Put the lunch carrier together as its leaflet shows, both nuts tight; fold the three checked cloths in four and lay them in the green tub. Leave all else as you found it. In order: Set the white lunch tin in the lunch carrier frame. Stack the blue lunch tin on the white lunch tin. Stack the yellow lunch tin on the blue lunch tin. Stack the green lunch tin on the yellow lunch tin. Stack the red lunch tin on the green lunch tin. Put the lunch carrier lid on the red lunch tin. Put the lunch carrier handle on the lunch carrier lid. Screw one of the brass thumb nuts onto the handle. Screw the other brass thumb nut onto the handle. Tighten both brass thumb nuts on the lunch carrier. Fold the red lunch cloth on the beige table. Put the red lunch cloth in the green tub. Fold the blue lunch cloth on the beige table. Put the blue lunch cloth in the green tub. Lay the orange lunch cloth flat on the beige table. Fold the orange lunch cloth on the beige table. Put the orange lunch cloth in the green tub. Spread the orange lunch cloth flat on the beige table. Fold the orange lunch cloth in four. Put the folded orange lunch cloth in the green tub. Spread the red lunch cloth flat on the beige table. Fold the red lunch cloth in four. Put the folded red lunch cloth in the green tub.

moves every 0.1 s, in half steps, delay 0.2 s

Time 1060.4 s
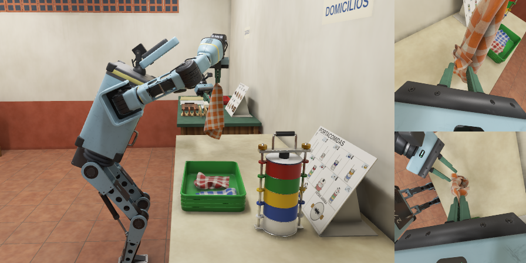C514 R524533671502597526600500494002e488517599 L518565689546564439420500440044e462551791

hold
L498500502
L495502506
L491504509500500500510e488498515
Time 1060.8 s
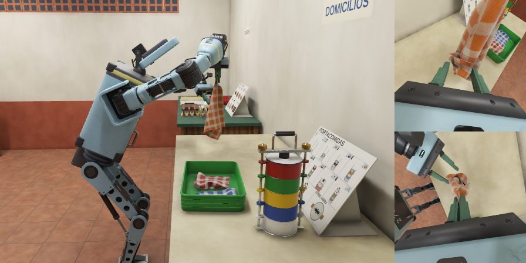C514 R524533671502597526600500494002e488517599 L518565689546564439420500440050e462551791

L484508516e482502522
L477512524e475502528
L473518529
L471522531498500500500
